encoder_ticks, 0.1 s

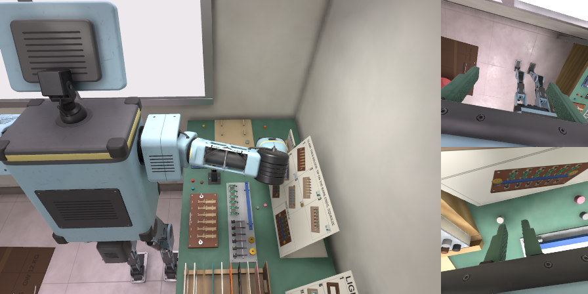R joints 85 112 -117 107 -98 51 -94, 140 -619 60, 0 -1 -100, -100 1 0, 24. L joints -17 145 38 97 137 -83 36, 417 262 475, 0 0 -100, 0 -100 0, 110. Torso joints 511. Base. Camera -574 -401 1146, 63 -2 -77, -3 -100 0
3017,3327,720,3262,937,2624,981,24,1854,3703,2485,3157,3611,1107,2458,110,511,0,0,2048

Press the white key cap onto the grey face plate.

3017,3279,716,3231,946,2616,998,24,1855,3701,2485,3159,3611,1107,2458,110,512,0,0,2048
